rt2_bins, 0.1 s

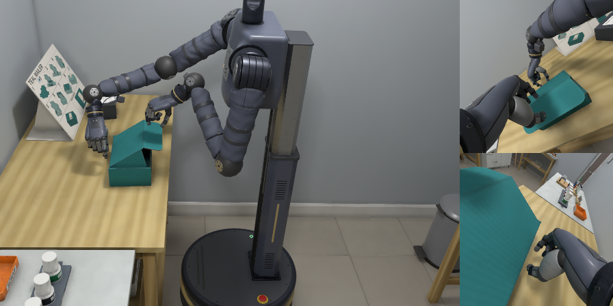R 558 -6 878, -15 0 -99, -4 100 0, 20, tips 16 23 124, 15 71 125, 6 44 74, -10 40 66, -21 39 59. L 369 -11 1004, 17 0 -99, -99 0 -17, 20, tips 16 -22 125, 15 -72 125, 6 -44 74, -10 -40 66, -22 -39 60. Base. Camera 287 1528 1880, -11 -83 -54, -99 9 7

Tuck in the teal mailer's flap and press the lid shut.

0 128 128 128 128 128 128 204 128 128 128 128 128 128 128 128 128 128 128 128 128 128 128 128 127 128 127 129 129 202 128 128 128 128 128 128 128 128 128 128 128 128 128 128 128 128 128 128
